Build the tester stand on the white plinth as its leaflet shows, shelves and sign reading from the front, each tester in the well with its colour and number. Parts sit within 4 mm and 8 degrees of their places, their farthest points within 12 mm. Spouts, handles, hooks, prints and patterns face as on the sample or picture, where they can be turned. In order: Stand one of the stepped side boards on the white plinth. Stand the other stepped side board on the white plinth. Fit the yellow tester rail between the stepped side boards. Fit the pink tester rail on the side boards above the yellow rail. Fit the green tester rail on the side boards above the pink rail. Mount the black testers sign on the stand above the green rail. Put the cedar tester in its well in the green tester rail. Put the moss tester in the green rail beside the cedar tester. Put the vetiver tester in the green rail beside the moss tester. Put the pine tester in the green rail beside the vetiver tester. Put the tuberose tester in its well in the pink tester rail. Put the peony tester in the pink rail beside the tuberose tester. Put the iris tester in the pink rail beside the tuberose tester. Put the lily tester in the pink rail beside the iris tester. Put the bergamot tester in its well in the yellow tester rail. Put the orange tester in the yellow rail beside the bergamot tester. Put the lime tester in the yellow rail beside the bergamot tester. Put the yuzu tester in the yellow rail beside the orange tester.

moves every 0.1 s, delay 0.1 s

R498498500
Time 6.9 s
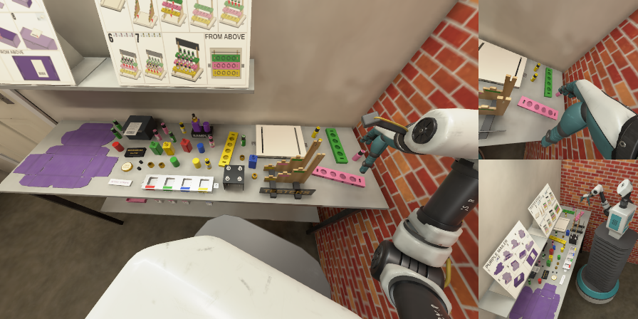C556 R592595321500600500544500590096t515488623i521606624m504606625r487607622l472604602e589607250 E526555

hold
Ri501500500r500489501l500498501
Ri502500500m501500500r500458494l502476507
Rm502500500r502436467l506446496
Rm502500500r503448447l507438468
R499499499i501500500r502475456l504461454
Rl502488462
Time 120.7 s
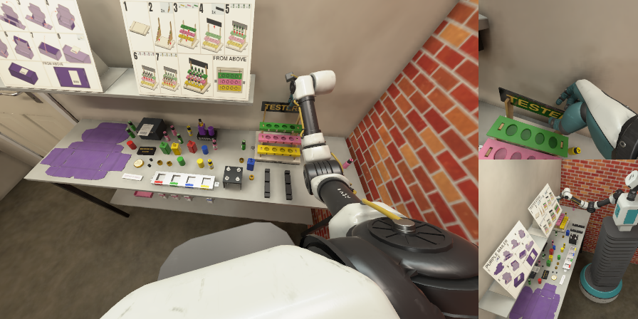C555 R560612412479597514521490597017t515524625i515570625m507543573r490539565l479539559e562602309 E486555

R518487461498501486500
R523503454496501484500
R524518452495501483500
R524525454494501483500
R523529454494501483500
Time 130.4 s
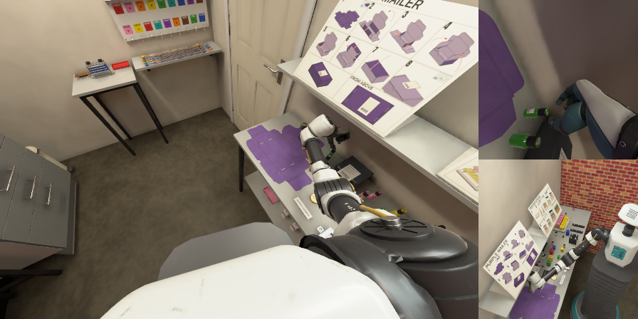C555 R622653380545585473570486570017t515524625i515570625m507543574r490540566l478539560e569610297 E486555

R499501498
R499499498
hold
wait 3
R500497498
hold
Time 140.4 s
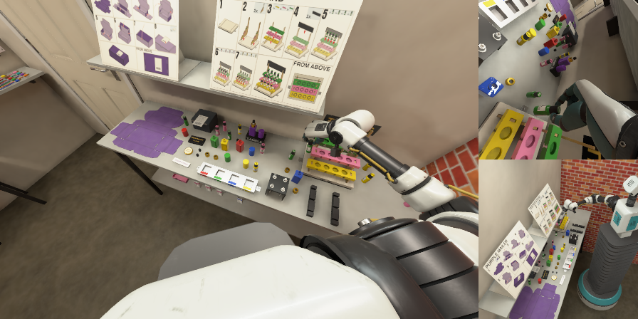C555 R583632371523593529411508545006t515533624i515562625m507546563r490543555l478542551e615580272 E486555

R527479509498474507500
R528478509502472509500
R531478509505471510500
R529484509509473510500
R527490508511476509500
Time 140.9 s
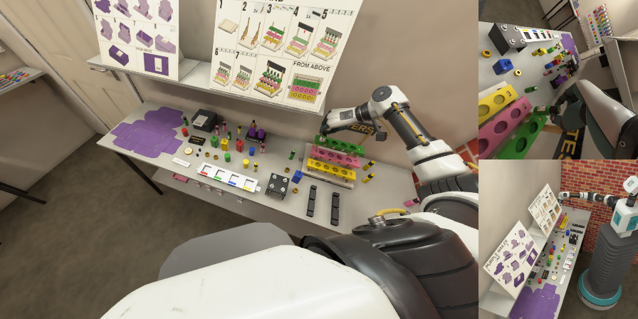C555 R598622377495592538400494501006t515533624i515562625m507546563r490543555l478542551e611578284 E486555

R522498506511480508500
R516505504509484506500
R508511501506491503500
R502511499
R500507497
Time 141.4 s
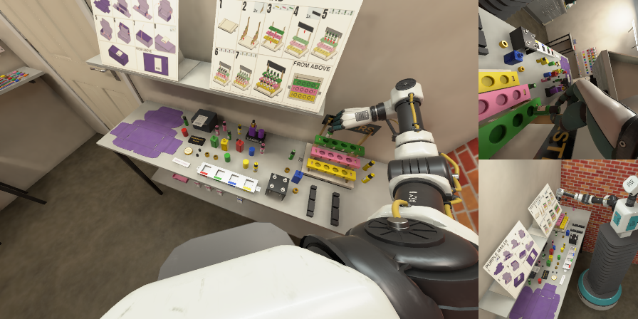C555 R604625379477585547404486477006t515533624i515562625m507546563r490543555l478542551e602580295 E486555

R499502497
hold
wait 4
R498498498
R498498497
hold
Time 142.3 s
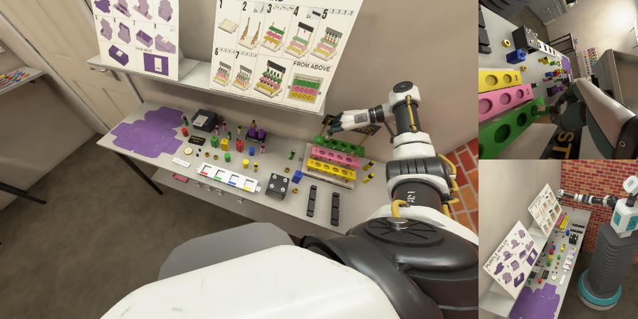C555 R605626379477585547403487477006t515533624i515562625m507546563r490543555l478542551e602580295 E486555

hold
hold
R499502498500499500500
R498507498
R497509498
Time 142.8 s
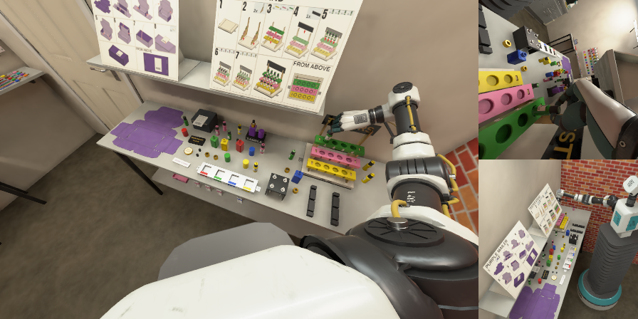C555 R605628379477585547404487477006t515533624i515562625m507546563r490543555l478542551e602581296 E486555

R498507498499500500500
hold
R498499498500500500500
hold
hold
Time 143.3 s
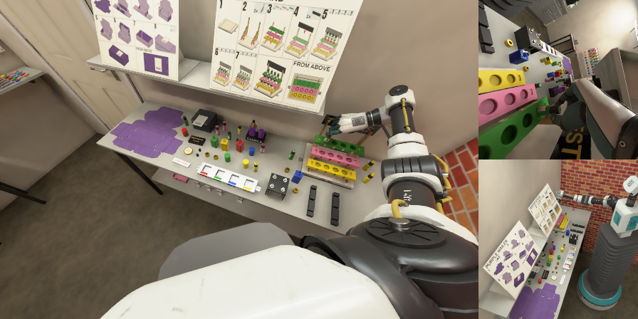C555 R604630379477586546404486477006t515533624i515562625m507546563r490543555l478542551e601581297 E486555

hold
Rt501504499i501496499
Rt501500500i500499500
Rt500498500i500502500
Rt500496500i500504500
Rt500492500i500507500m500500502r500499502l500499501
Rm500498506r500496504l501497503
Ri499503500m499498507r500499505l500499504
Rm499498508r500499503l500499503
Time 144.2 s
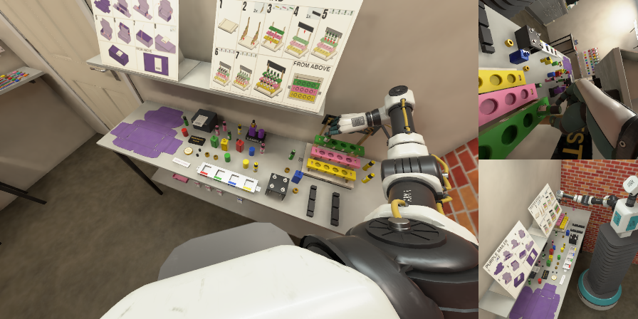C555 R604630379477586546404486477017t515525624i515570625m507544566r490541558l478540553e601581297 E486555

R499493498i500499500m499500506r500500506l501500506
R499484498
R497477498497504498500r500499505
R493476498492511494500r500500502
R488480497488518491500m500500501
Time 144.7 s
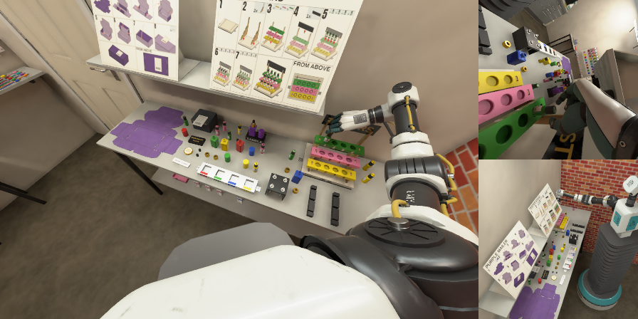C555 R604625379480587544403487481018t515524624i515570626m506543573r490540565l479539559e604580293 E486555

R484487496487524488500
R482495495488527487500
R481501493490529488500
R481506492493530489500
R481512490497532490500
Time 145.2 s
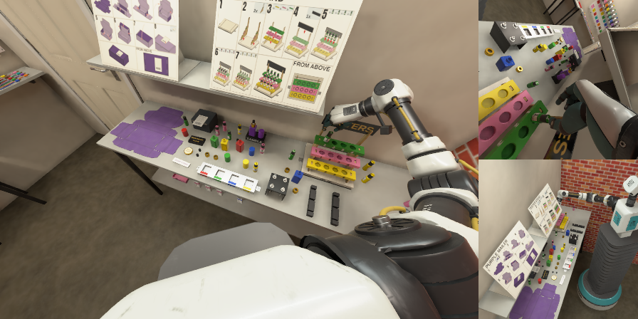C555 R598622377514595527403508524017t515524624i515569626m506543574r490540566l479540559e612578281 E486555

R480517490500532491500
R480521489503533493500
R481522489506532494500
R482522487509532495500
R482521485511532496500
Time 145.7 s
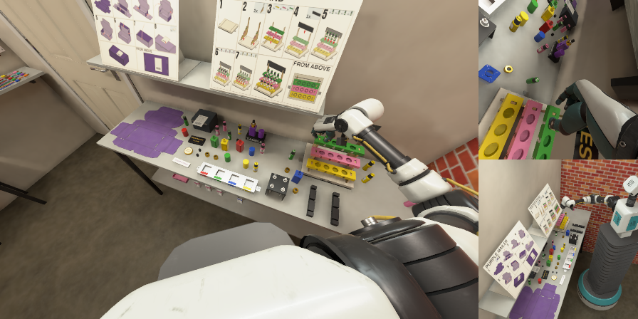C555 R590632371538591515432517571017t515524624i515569626m506543574r490540566l479540559e609591271 E486555

R484517484512530497500
R486513485512526497500
R489509487510522498500
R491507490507517498500
R494504493505512498500
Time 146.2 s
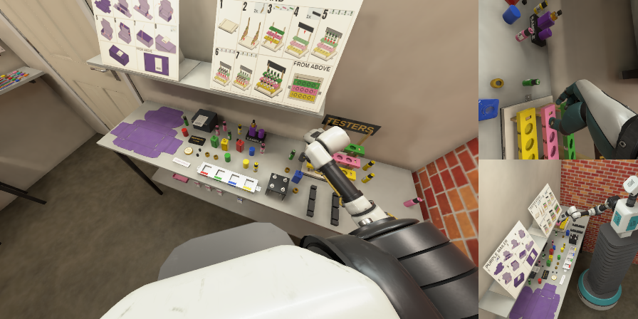C555 R584639364546588512468504595017t515524624i515569626m506543574r490540566l479540559e593612262 E486555

R496502496503507499500
R498500498
hold
hold
hold
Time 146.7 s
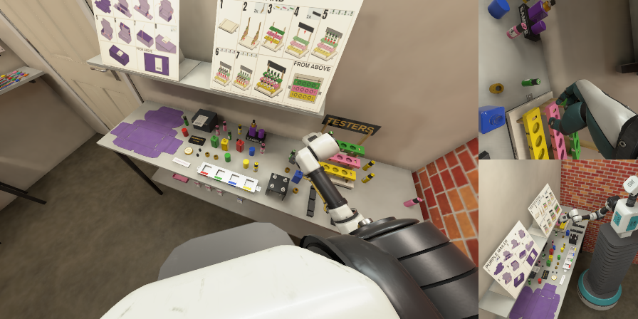C555 R583641362549587510479500598017t515524624i515569626m506543574r490540566l479540559e585618260 E486555

hold
R499499502
hold
hold
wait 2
B503502506
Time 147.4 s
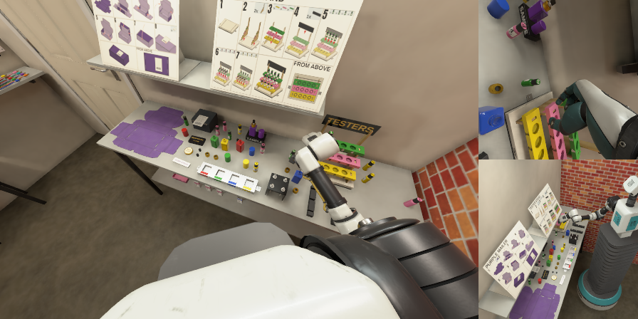C555 R583641363549587510479500598017t515524624i515569626m506543574r490540566l479540559e585618260 E486555

B508507519
B515514535
B520520548
B525525560
B528528567
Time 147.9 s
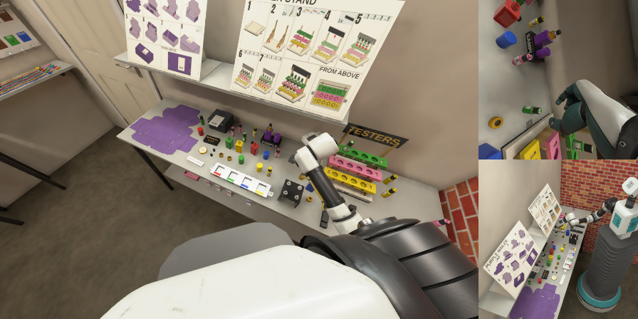C555 R582641363548587511479500598017t515524624i515569625m506543574r490540566l479540559e583618261 E486555

B530530571
B529529570
B527528567
B524525559
B520520548
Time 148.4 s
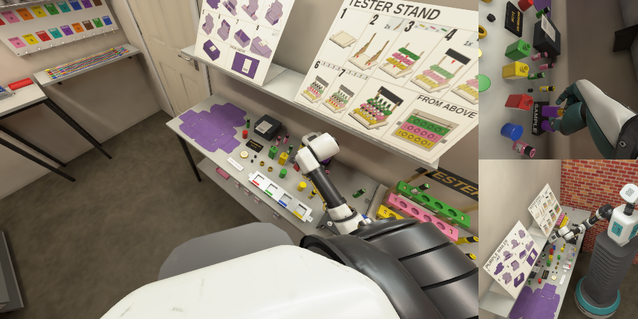C555 R583641362549587510479500598017t515524624i515569626m506543574r490540566l479540559e587618256 E486555

B514513534
B508507519
hold
hold
hold
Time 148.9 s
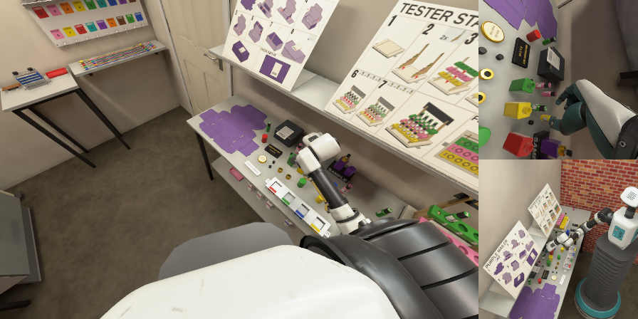C555 R583641362549587510479500598017t515524624i515569626m506543574r490540566l479540559e586617260 E486555

hold
hold
R501503505500497499500
R507509510500494499500
R514516515501491499500
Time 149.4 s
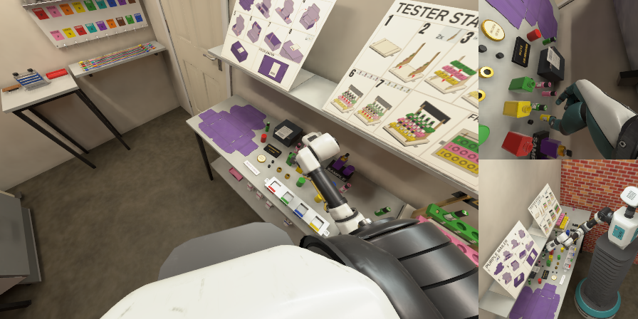C555 R584642364549586512477500597017t515524624i515569626m506543574r490540566l479540559e586617260 E486555

R517519518501489499500
R517520516500490500500
R513516513499493501500
R506512507
R500509503
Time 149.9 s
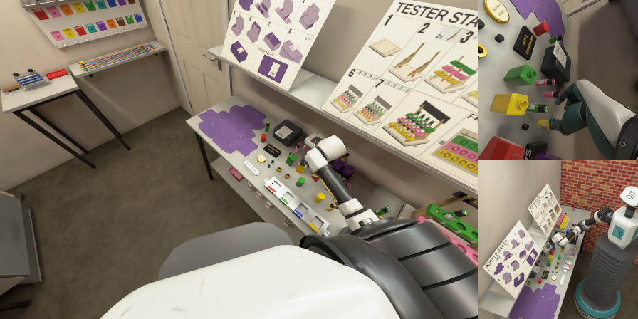C555 R591652372547587518463501593017t515524624i515569626m506543574r490540566l479540559e590613263 E486555

hold
R498501499
hold
hold
hold
hold
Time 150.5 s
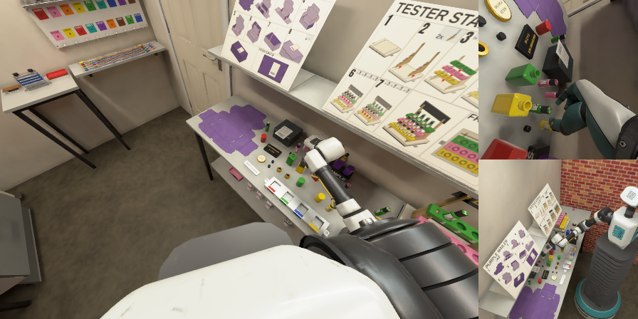C555 R591653372547587518463500593017t515524624i515569626m506543574r490540566l479540559e589614262 E486555

hold
R499507500501499500500
R499514500
R499517499500498500500
R499513499
R499508500
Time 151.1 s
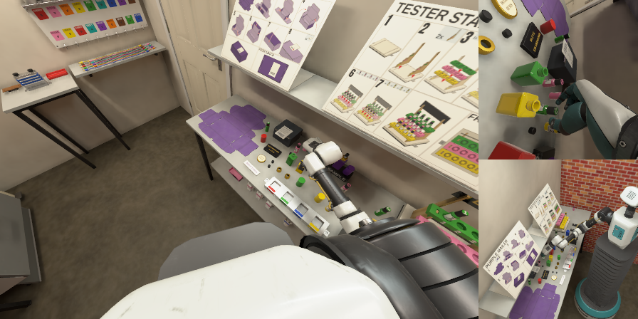C555 R591659372546587520461500592017t515524624i515569626m506543574r490540566l479540559e588616262 E486555

hold
hold
R499498499
hold
Rt501505500i500495500
hold
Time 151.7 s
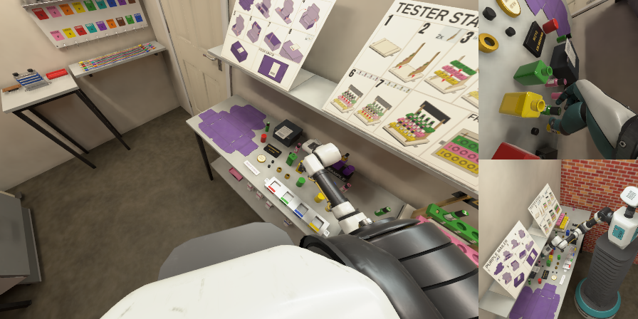C555 R591660372546587520461500592017t515524624i515569626m506543574r490540566l479540559e587616261 E486555

Rt500505500i500494500
Rt500504500i500494500
Rt500504500i500494500
Rt500504500i501494500
Rt500501499i500497499
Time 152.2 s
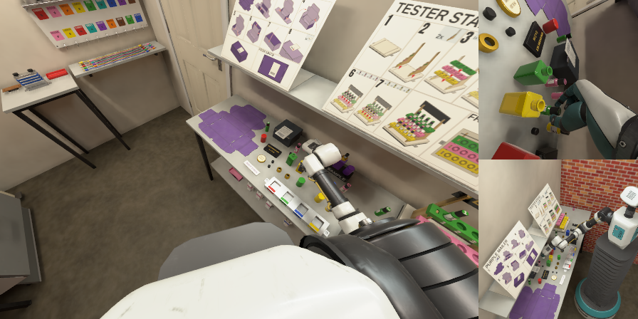C555 R591660372546587520461500592007t515530625i515561626m506543574r490540566l479540559e587616261 E486555

Rt500505498i501493497m500500499r500500499l500500499
Rt501509497i501491496m500500497r500500497l500500497
Ri501492498
R499494500i501493498m500500497r500500497
R499486500m500500497r500500497l501501498
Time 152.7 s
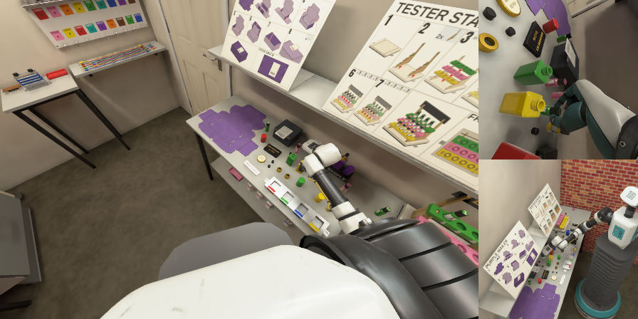C555 R591660372546587520461500592006t515530624i516560625m506544572r490540563l479540557e587616261 E486555

R497474498501500499500m500500497l501501498
R493464494502500498500m500500497r500500497l500501498
R486458489502500497500
R479457483502501497500m500500497r500501497l500500498
R474461479
